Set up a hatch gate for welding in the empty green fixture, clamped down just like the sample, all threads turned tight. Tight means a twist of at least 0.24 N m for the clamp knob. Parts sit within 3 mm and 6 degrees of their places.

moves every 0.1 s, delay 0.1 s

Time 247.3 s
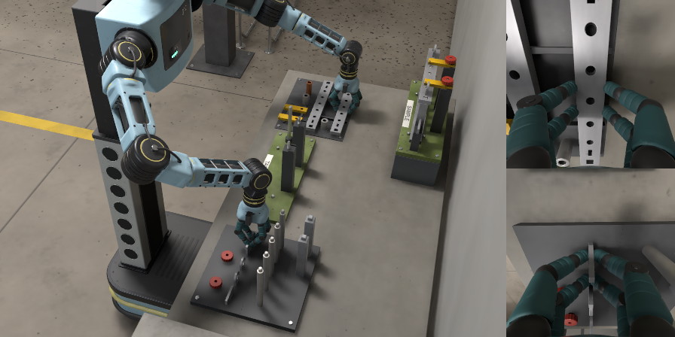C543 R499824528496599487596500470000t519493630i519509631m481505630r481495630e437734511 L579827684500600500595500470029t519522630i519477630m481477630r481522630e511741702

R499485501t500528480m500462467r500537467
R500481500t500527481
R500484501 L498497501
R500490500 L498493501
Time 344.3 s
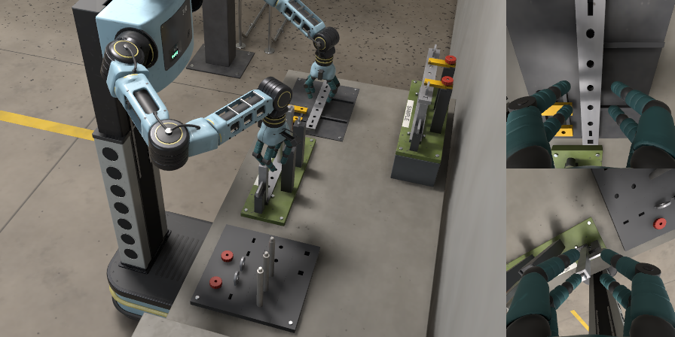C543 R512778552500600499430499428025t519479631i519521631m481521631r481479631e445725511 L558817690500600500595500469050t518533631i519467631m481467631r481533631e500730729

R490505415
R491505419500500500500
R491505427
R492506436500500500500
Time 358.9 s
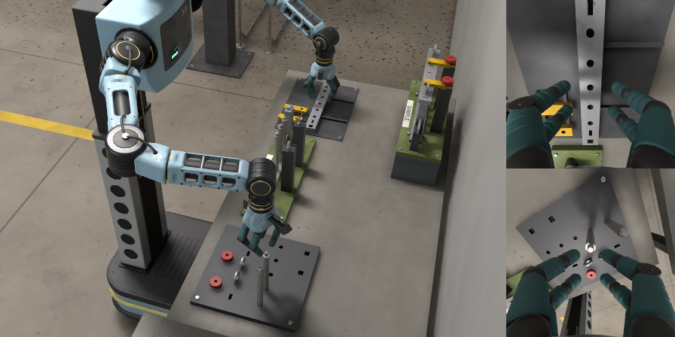C543 R504789493500600500430500428025t519479631i519521631m481521631r481479631e429723505 L558817690500600500595500469050t518533631i519467631m481467631r481533631e500730729

R499519501
R499516500t500505500i500495500m500494500r500505500
R499511500t500510500m500490500r500510500
R499507500i500495500m500495500r500510500
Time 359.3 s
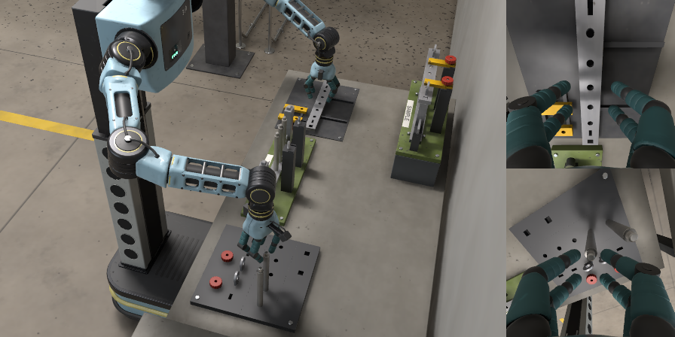C543 R504794493500600500430500428018t519484631i519518631m481517631r481483631e429725506 L558817690500600500595500469050t518533631i519467631m481467631r481533631e500730729

R499504501t500504500i500495500m500495500r500505500
Ri500498500m500499500r500501500
Rt500508497i500485494m500486495r500511495
Rt500516492i500475487m500476487r500523487
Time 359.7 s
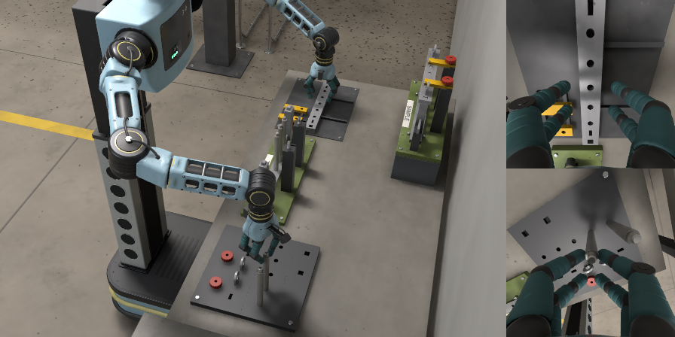C543 R504795493501600500430500428011t519487631i519515631m481511630r481489630e430725506 L558817690500600500595500469050t518533631i519467631m481467631r481533631e500730729

Rt500520490i500470483m500473484r500527484
Rt500517491i500473485m500481488r500519488
Rt500517492i500473486m500481489r500519489
hold
R499496500
R499492500i500473485m500480488
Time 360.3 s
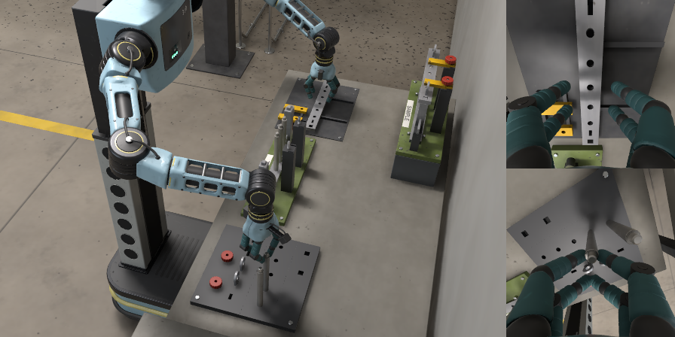C543 R504795493500600500430500428008t519489630i519514631m481505628r481495628e430725506 L558817690500600500595500469050t518533631i519467631m481467631r481533631e500730729

R499485501
R499480501
R499483501
R499488501i500473486m500481489
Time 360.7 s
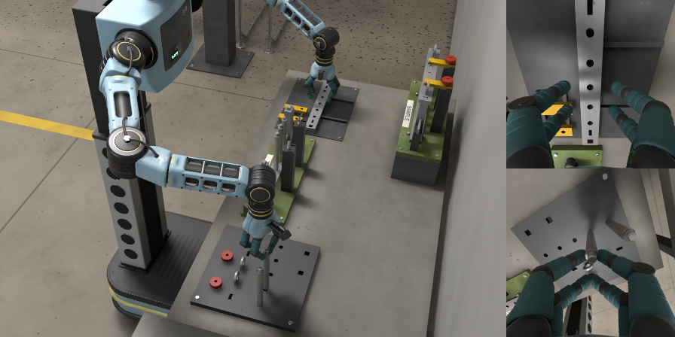C543 R504791493501600500430500428008t519489630i519514631m481505628r481495628e429724505 L558817690500600500595500469050t518533631i519467631m481467631r481533631e500730729

hold
hold
hold
hold
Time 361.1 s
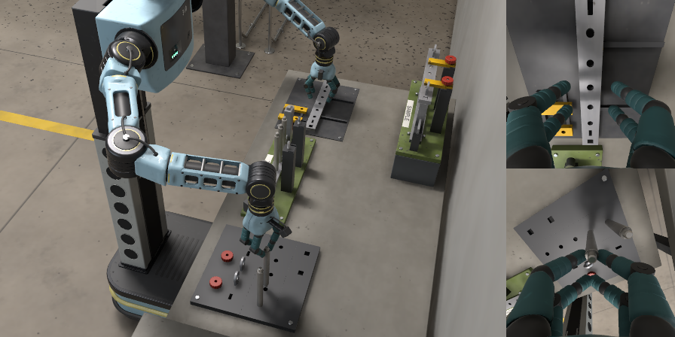C543 R505790493501600500430500428008t519489630i519514631m481505628r481495628e429724505 L558817690500600500595500469050t518533631i519467631m481467631r481533631e500730729

R498496503
R496494506
R494491513
R491489520
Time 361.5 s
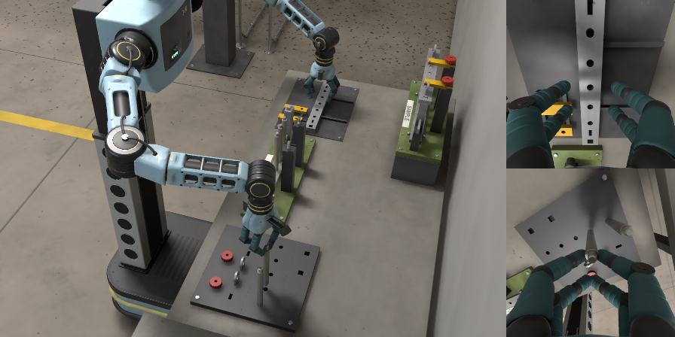C543 R504789495501600500430500428008t519489630i519514631m481505628r481495628e428723505 L558817689500600500595500469050t518533631i519467631m481467631r481533631e500730729

R488489530
R486490539
R483492550
R481493559
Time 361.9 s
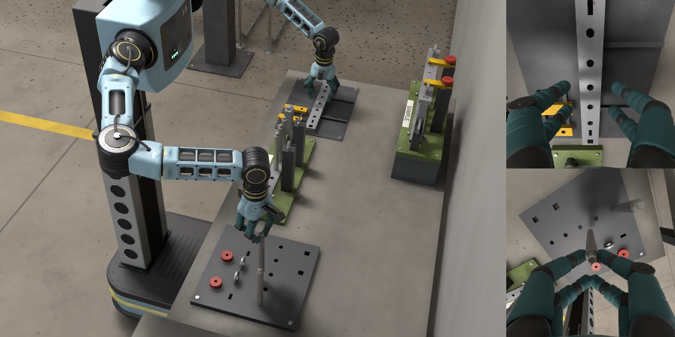C543 R500786505501600499430500428008t519489630i519514631m481505628r481495628e423722504 L558817690500600500595500469050t518533631i519467631m481467631r481533631e500730729

R480495568
R479496574
R480497578500500501500
R481497580e514506502
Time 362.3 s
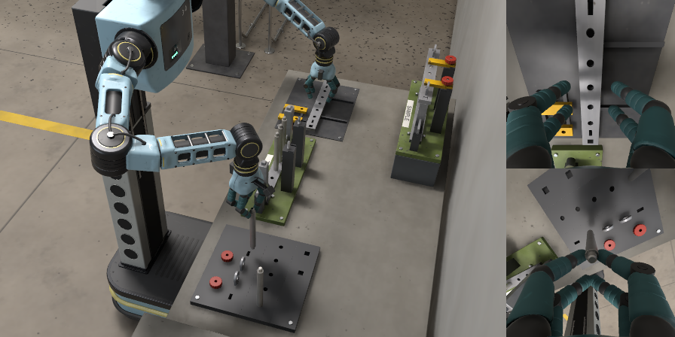C543 R494785527501600499430500428008t519489630i519514631m481505628r481495628e421722504 L558817690500600500595500469050t518533631i519467631m481467631r481533631e500730729

R485497580500500500500
R489497580500500500500
R496498579
R502499578500500500500
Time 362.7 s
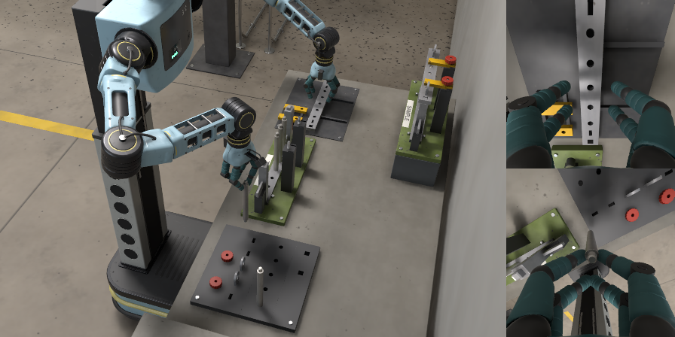C543 R490784552501600498430499428008t519489630i519514631m481505628r481495628e429726506 L558817690500600500595500469050t518533631i519467631m481467631r481533631e500730729

R510500576
R517501575500500500500
R522502570
R526503565
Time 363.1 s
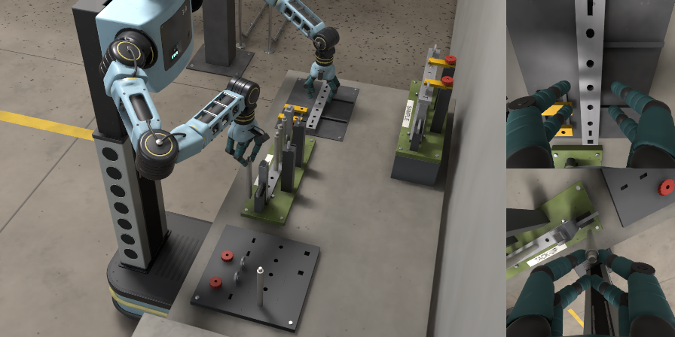C543 R495785575500600498430498429008t519489630i519514631m481505628r481495628e448734515 L558817690500600500595500469050t518533631i519467631m481467631r481533631e500730729

R527503557
R526504549
R522503539500500499500
R517503530
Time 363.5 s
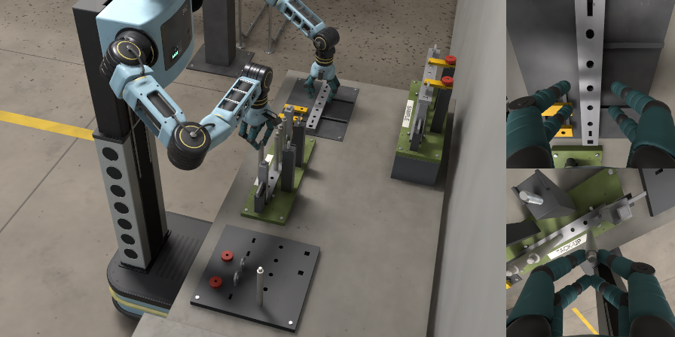C543 R503786592499600497430498429008t519489630i519514631m481505628r481495628e463738528 L559817690500600500595500469050t518533631i519467631m481467631r481533631e500730729

R512502521
R508501513
hold
R501500502
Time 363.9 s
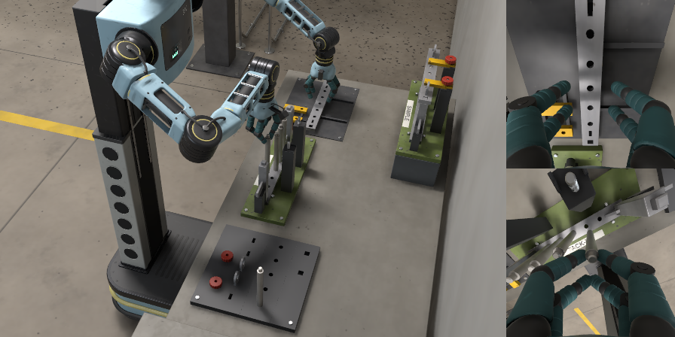C543 R507787598500600497430498429008t519489630i519514631m481505628r481495628e467738534 L558817690500600500595500469050t518533631i519467631m481467631r481533631e500730729

hold
hold
R499499500
hold
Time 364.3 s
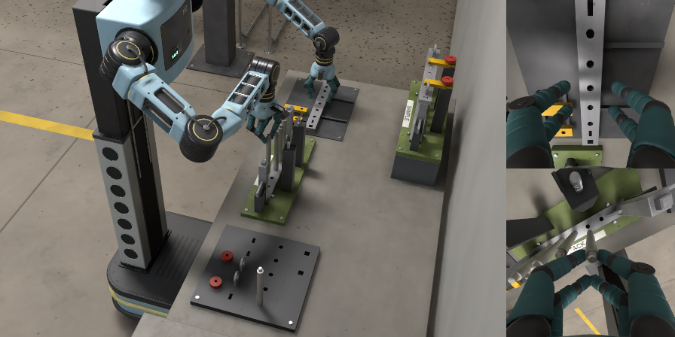C543 R507787598500600497430498429008t519489630i519514631m481505628r481495628e467738534 L558817690500600500595500469050t518533631i519467631m481467631r481533631e500730729

hold
R503499498
R507499496499500499500
R509500496
R508500496
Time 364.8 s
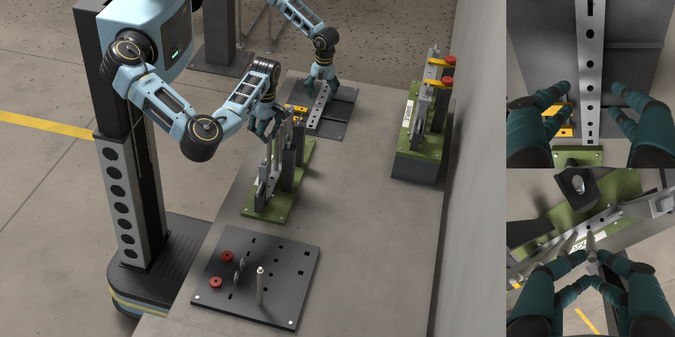C543 R508787597500600497430498429008t519489630i519514631m481505628r481495628e467738534 L558817690500600500595500469050t518533631i519467631m481467631r481533631e500730729

R505501497
R502502498
R500505499
R499508499
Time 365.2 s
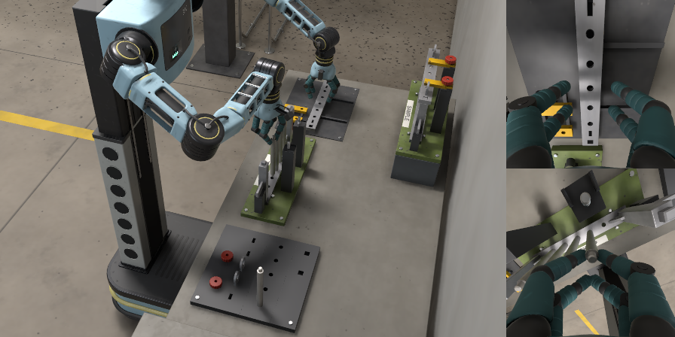C543 R511788597501600497430498429008t519489630i519514631m481505628r481495628e468738535 L559817690500600500595500469050t518533631i519467631m481467631r481533631e500730729

R498510499
R498509499
R499507499
R499505500
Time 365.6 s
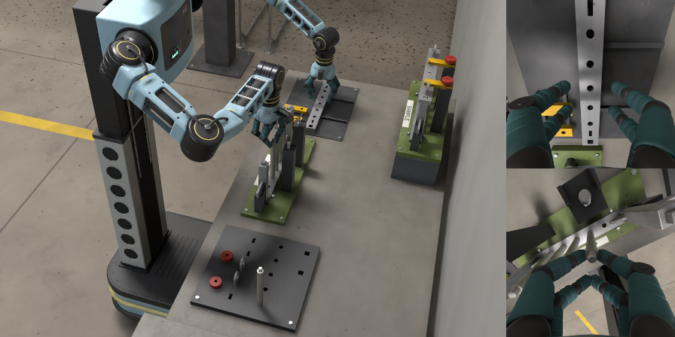C543 R510791597501600497430498429008t519489630i519514631m481505628r481495628e467739535 L558817690500600500595500469050t518533631i519467631m481467631r481533631e500730729

hold
hold
hold
hold
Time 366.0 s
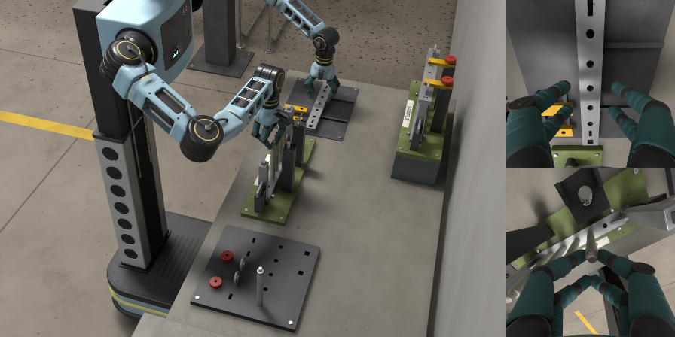C543 R510793597501600497430498429008t519489630i519514631m481505628r481495628e467739535 L558817690500600500595500469050t518533631i519467631m481467631r481533631e500730729

hold
hold
R498499498
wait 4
R499500499t500508497i500486494m500490495r500509495
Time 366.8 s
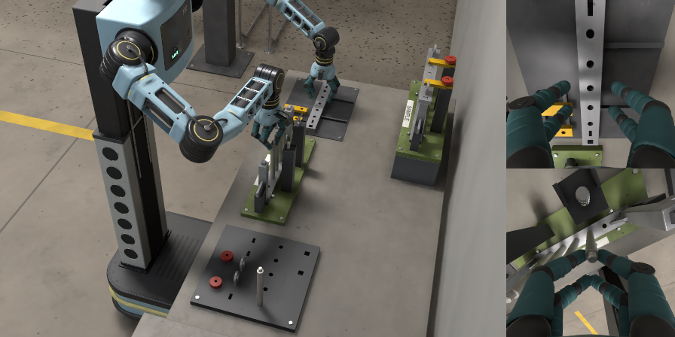C543 R510792596501600497430498429010t519488630i519515631m481506628r481494628e467739535 L558817690500600500595500469050t518533631i519467631m481467631r481533631e500730729

R499499499t500499500i500499500m500501500r500501500
Rt500498500i500502500m500502500r500498500
Rt500496500i500504500m500504500r500496500
Rt500494500i500506500m500508501r500492501
R499498499t500493501i500506500m500510502r500490502
R498491497t500496500i500502500m500509502r500491502
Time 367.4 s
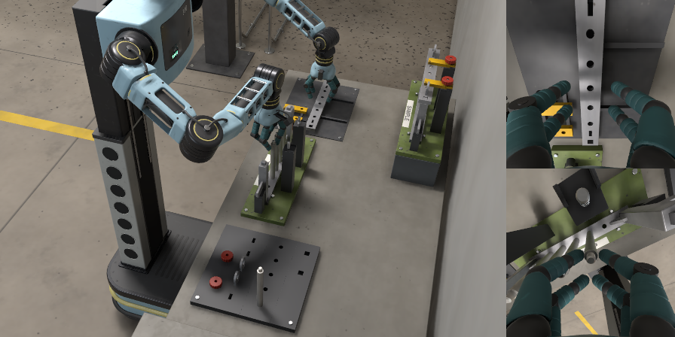C543 R510792596501600497430498429022t519482631i519520631m481513629r481487629e467739535 L558817690500600500595500469050t518533631i519467631m481467631r481533631e500730729

R498481493m500506502r500493502
R498468485t500499500m500504501
R498461477
R497468466
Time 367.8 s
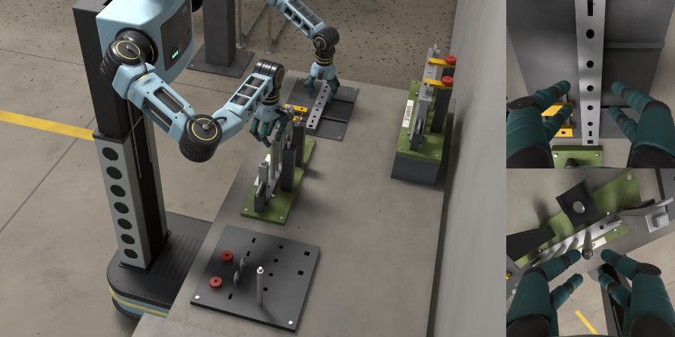C543 R510785593501600497430499429024t519480631i519520631m481519631r481481631e466736531 L558817690500600500595500469050t518533631i519467631m481467631r481533631e500730729

R497480457m500501500
R496493446500500501500r500499500
R495501437
R493504428
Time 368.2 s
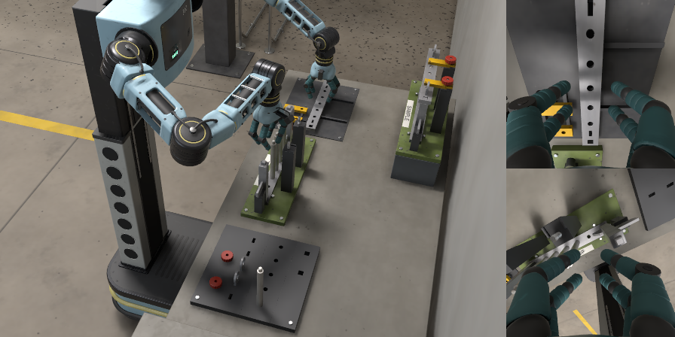C543 R510780578501600497430499429024t519480631i519520631m481520631r481480631e459732522 L558817690500600500595500469050t518533631i519467631m481467631r481533631e500730729

R492504422
R491503419501500500500
R490502417t500499500i500501500m500501500r500499500
R490502417
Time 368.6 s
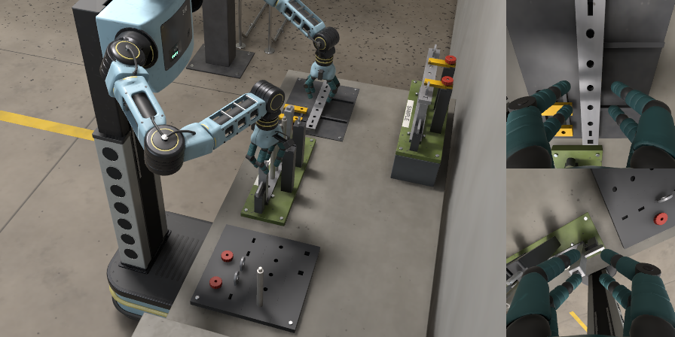C543 R508781553500600498430499429024t519480631i519520631m481520631r481480631e444729511 L558817690500600500595500469050t518533631i519467631m481467631r481533631e500730729

R490502416500500500500
R489502417
R489502417500500500500
R489502417501500500500
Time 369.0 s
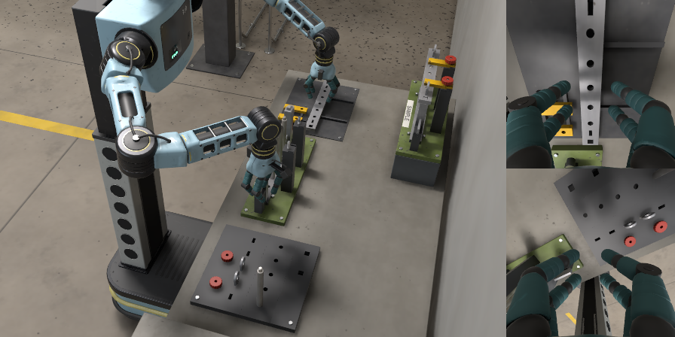C543 R505782527500600499430500429026t519479631i519521631m481521631r481479631e431724506 L558817690500600500595500469050t518533631i519467631m481467631r481533631e500730729

R490502417
R490502421
R490503425
R491503434
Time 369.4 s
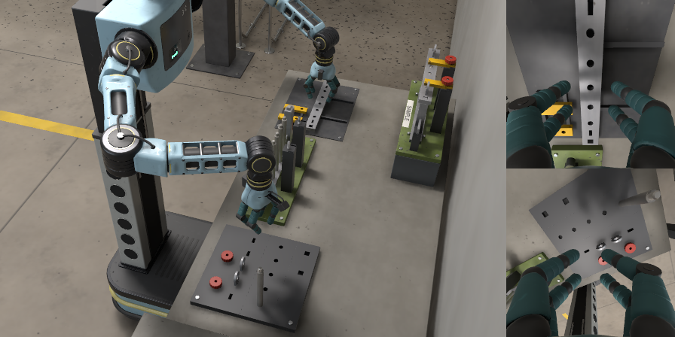C543 R503783502500600501430501428026t519479631i519521631m481521631r481479631e426722504 L558817690500600500595500469050t518533631i519467631m481467631r481533631e500730729

R492504442
R493504453
R495505463
R497504475
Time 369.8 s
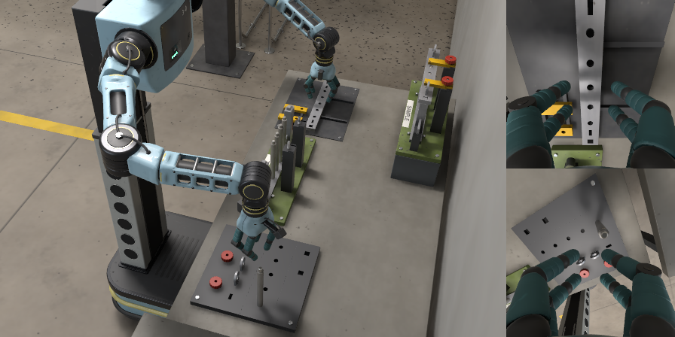C543 R501785485500600501430501429026t519479631i519521631m481521631r481479631e427722505 L558817690500600500595500469050t518533631i519467631m481467631r481533631e500730729

R498503484
R498502491
hold
hold
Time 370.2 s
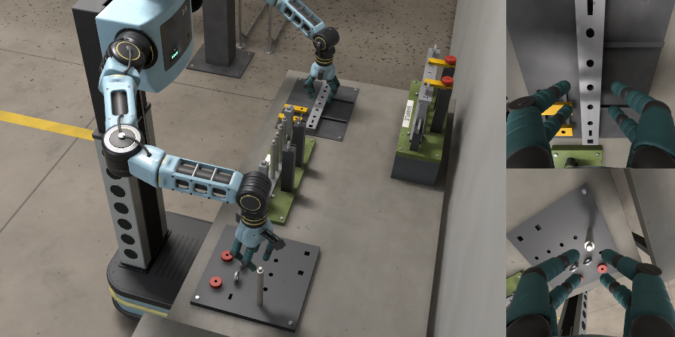C543 R500786480500600500430500428026t519479631i519521631m481521631r481479631e428722505 L558817690500600500595500469050t518533631i519467631m481467631r481533631e500730729

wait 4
R500499502
hold
hold
hold
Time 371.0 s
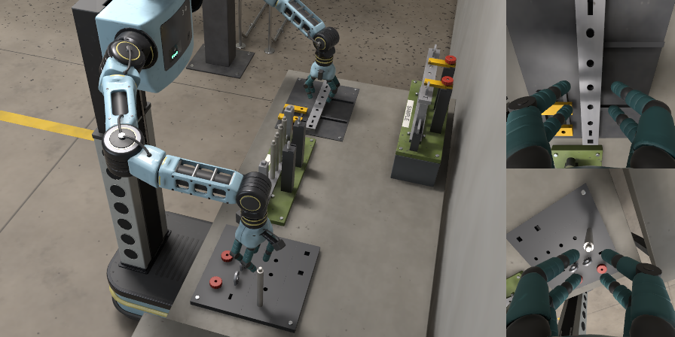C543 R501786481500600500430500428026t519479631i519521631m481521631r481479631e428722505 L558817690500600500595500469050t518533631i519467631m481467631r481533631e500730729

R499499501
hold
R499499501
R499500501
R499505502
R499511502
R499517502
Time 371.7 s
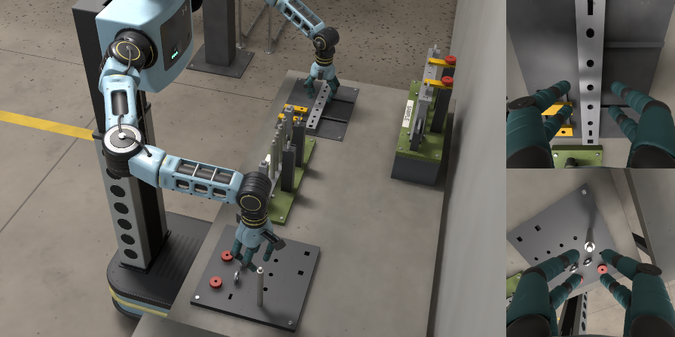C543 R501787481500600500430500428026t519479631i519521631m481521631r481479631e428723505 L558817690500600500595500469050t518533631i519467631m481467631r481533631e500730729

R499520502
R500519501
R499516501t500505500i500494500m500494500r500506500
R499511501t500504500i500496499m500496499r500504499
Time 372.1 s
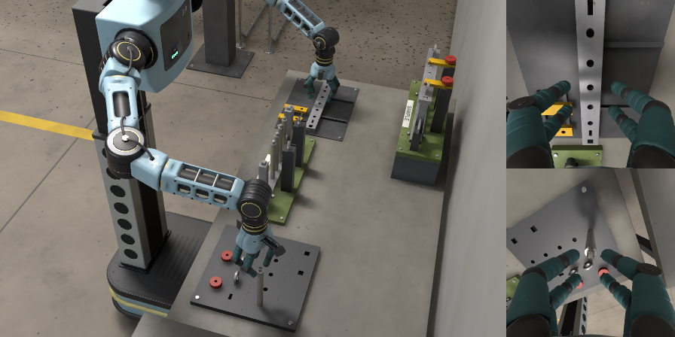C543 R501793481500600500430500429024t519480631i519520631m481520631r481480631e429725505 L558817690500600500595500469050t518533631i519467631m481467631r481533631e500730729

R499508501t500512496i500481493m500481493r500519493
Rt500504500i500495500m500495500r500505500
Rt500503501i500501501
Rt500497501i500505502m500502503r500498503
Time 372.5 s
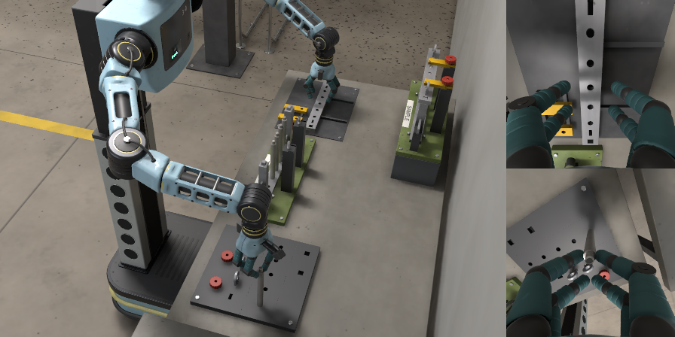C543 R501795481500600500430500429013t519485631i519514630m481510630r481489629e429725506 L558817690500600500595500469050t518533631i519467631m481467631r481533631e500730729

Rt500507497i500487495m500490496r500510496
Rt500520490i500468483m500471483r500529483
Rt500523489i500465480m500469480r500531480
Rt500520490i500471483m500477485r500523485
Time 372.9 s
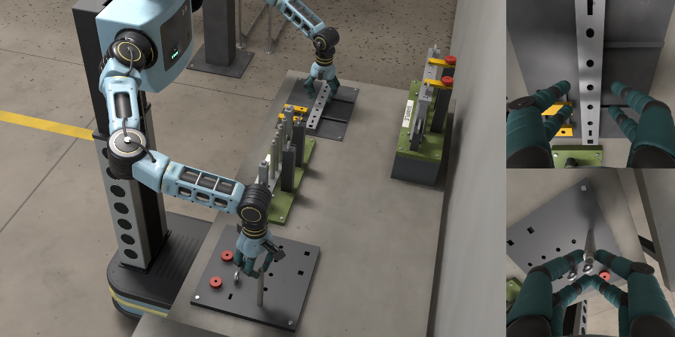C543 R501795481500600500430500429009t519487630i519512630m481505628r481495628e429726506 L558817689500600500595500469050t518533631i519467631m481467631r481533631e500730729

R498498501i500472484r500522486
R499495501t500519491m500478486
R499491501
R499484500
R499480500
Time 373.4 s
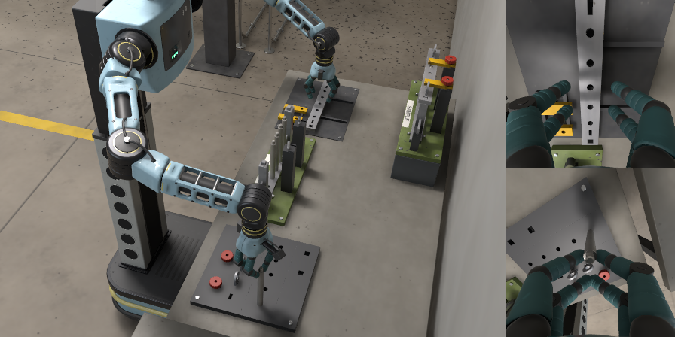C543 R501794481500600500430500428009t519487630i519512630m481505628r481495628e429725505 L558817689500600500595500469050t518533631i519467631m481467631r481533631e500730729

R498482500t500519490i500471483m500477485r500523485
Rt500522489i500468480m500474482r500526482
R499494501t500523488i500466478m500472480r500528480
hold
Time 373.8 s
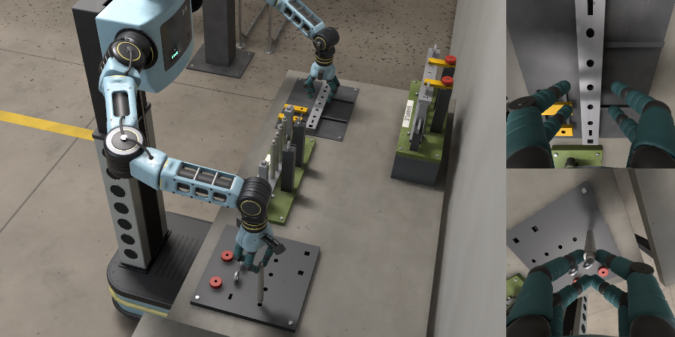C543 R501790481500600500430500428008t519487630i519512630m481505628r481495628e428724505 L558817690500600500595500469050t518533631i519467631m481467631r481533631e500730729

Rr500527481
hold
R499498502 L499500501
R498496504m500473481 L499505501500499500500
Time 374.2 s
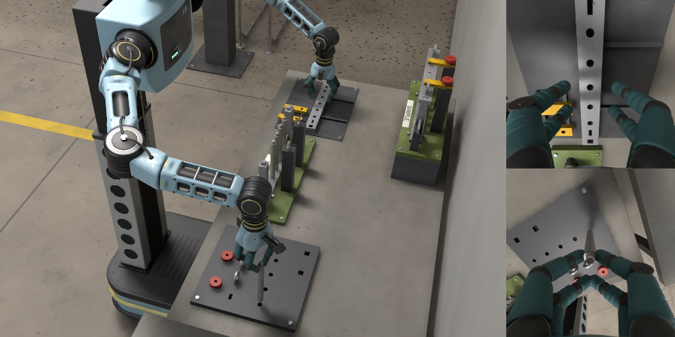C543 R501789481500600500430500428008t519487630i519512630m481505628r481495628e428724505 L558817689500600500595500469050t518533631i519467631m481467631r481533631e500730729

R498493507 L499512502
R497489514 L499518501
R496486523 L499521501
R494486533 L498520500
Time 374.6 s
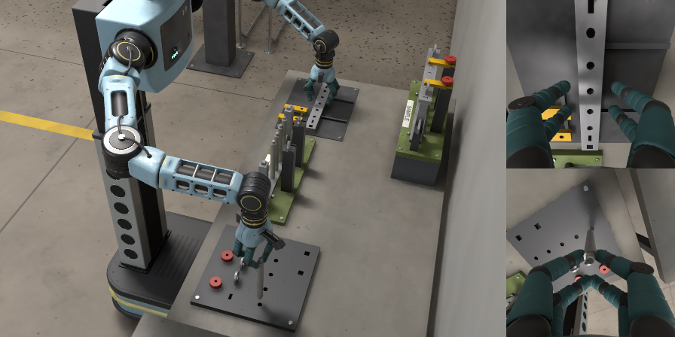C543 R500787484500600500430500429008t519487630i519512630m481505628r481495628e426723505 L558822690499600500595500470050t518533631i519467631m481467631r481533631e501732727

R493489543 L498517501t500494500i500506500m500506500r500494500
R491492553 L499512501t500488500i500512500m500512500r500488500
R489494563 L499508501t500488500m500512500r500488500
R488495571 Lt500496499i500507499m500507498r500493498
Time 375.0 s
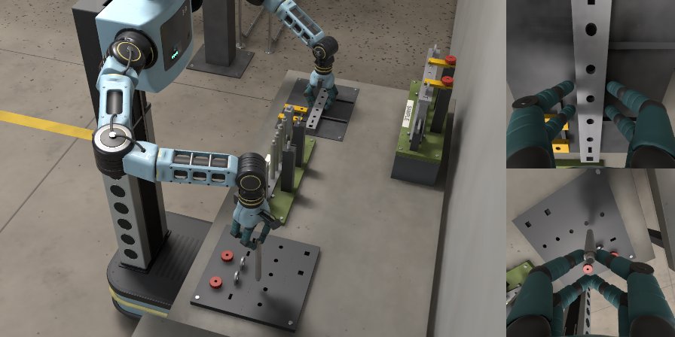C543 R498784499501600499430500428008t519487630i519512630m481505628r481495628e421721504 L558826690500600500595500470033t518524631i519475631m481475631r481525631e501734726

R487496578e495496499 L499502501t500487496i500521493m500522492r500479493
R486498582 Lt500476490i500537482m500537481r500464482
R486499584 Lt500470486i500543475m500543474r500457474
R485500584 Lm500543474r500457474
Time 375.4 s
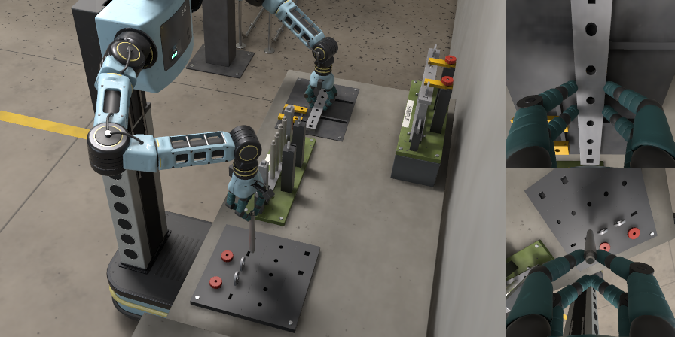C543 R494784523501600499430500429008t519487630i519512630m481505628r481495628e420720504 L558826690500600500595500470029t518523630i519477630m481477630r481523630e501735726

R485501584 Lm500542475r500458475
R487501583 Lt501472487i500541475
R491502582 L499501501t501473487
R498501579
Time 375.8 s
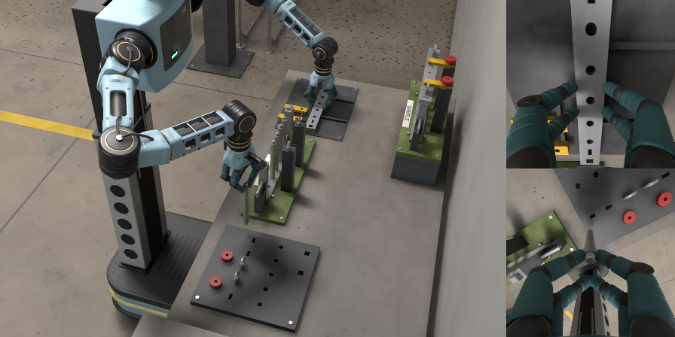C543 R490784549500600499430500429008t519488630i519512630m481505628r481495628e428725505 L558827690500600500595500470029t519522630i519477630m481477630r481522630e501735725

R505501576
R512501570 L499498501
R518501564 L499493501
R522502556 L499486501
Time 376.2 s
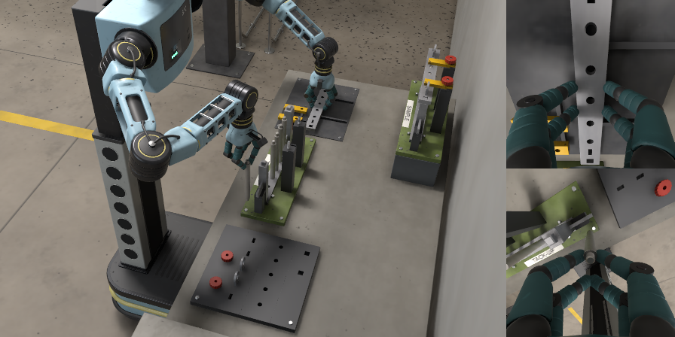C543 R493785571500600499430499429008t519488630i519512630m481505628r481495628e444733513 L558826690499600500595501470029t519522630i519477630m481477630r481523630e501735726

R523502547 L499480501
R522502537 L499480500
R519503527
R515503517500499499500 L498488498
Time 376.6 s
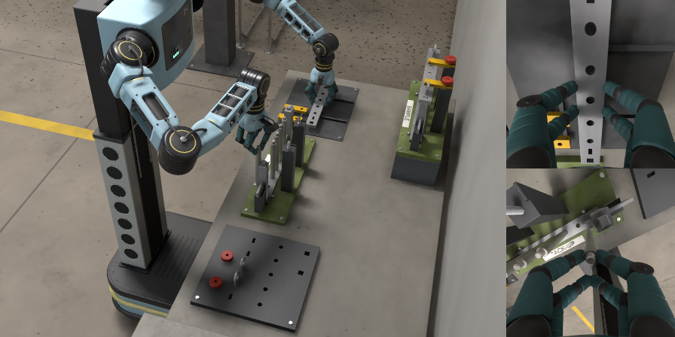C543 R501786585499600499430499429008t519488630i519512630m481505628r481495628e457737523 L558822690500600500595500470029t519522630i519477630m481477630r481523630e501732728

R510503510
R505501505 L499493499
Rt500522489i500467479
R499499501
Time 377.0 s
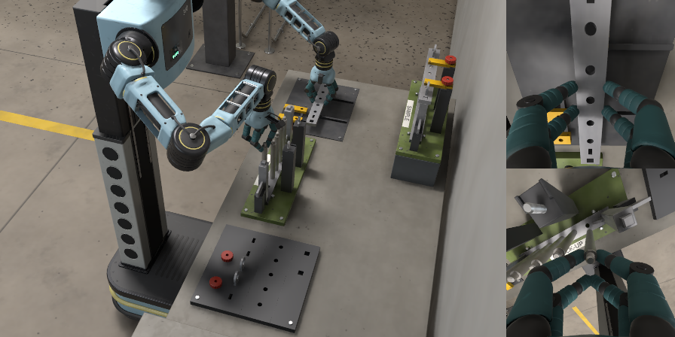C543 R504787588500600499431499428008t519488630i519512630m481505628r481495628e460738525 L559821690500600500595500470029t519522630i519477630m481477630r481523630e501732728

hold
hold
hold
hold
